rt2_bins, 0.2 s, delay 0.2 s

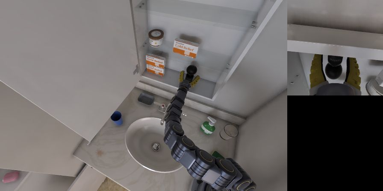R 290 -420 53, -3 -100 -1, 100 -3 0, 57. Camera 255 94 616, 30 -46 -84, -89 -45 -7

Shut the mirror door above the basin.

0 128 133 128 128 128 128 93
